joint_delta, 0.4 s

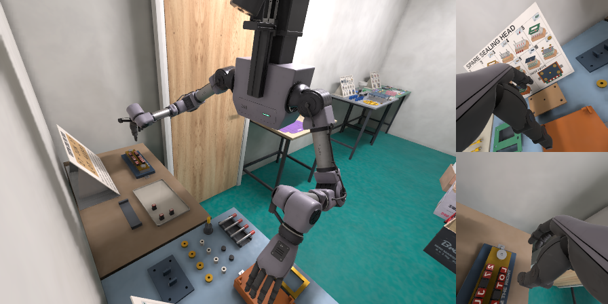R joints -7 54 92 20 -99 112, 334 -676 158, 1 -1 -100, -37 -93 1, 58, tips 15 10 124, 24 83 125, 5 83 125, -11 40 66, -27 37 59. L joints 3 30 117 25 -80 13, 487 386 198, 0 0 -100, -100 0 0, 96, tips 15 12 123, 26 -105 124, 5 -106 125, -16 -106 122, -40 -102 103. Torso joints 594. Base. Camera 838 516 795, -65 -56 -51, -69 72 8

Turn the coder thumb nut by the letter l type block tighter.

R452553557564487552499t501500500i500501501m500500501r500500500l500500499 L500499500499500500500 B500500500
